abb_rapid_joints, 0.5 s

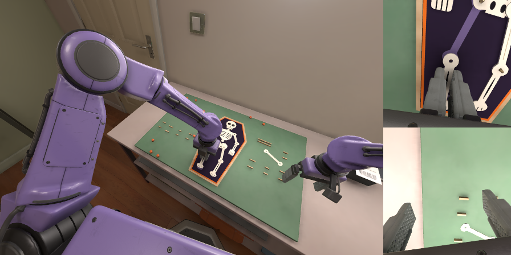R joints 162 24 -3 127 -25 -44 31, 399 -304 898, 0 0 -100, 0 100 0, 94. L joints 132 4 36 108 -34 -48 -116, 434 53 843, 0 0 -100, -18 -98 0, 11. Torso joints 699. Base. Head 16 50. Camera 124 22 1410, 61 18 -77, 28 -96 0
T_ROB_R: MoveAbsJ [161.5,23.6,-2.6,126.9,-25.0,-44.0,31.1], vmax, fine, tool0;
T_ROB_R: g_MoveTo 94.0;
T_ROB_L: MoveAbsJ [131.9,4.0,35.9,108.0,-34.0,-47.9,-115.9], vmax, fine, tool0;
T_ROB_L: g_MoveTo 10.8;
Set_torso [698.6];
Set_base [0.0,0.0,0.0];
Set_head [16.4,50.3];

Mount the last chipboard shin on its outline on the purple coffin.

T_ROB_L: MoveAbsJ [130.2,2.8,35.1,107.4,-35.4,-46.1,-115.8], vmax, fine, tool0;
T_ROB_L: g_MoveTo 0.5;
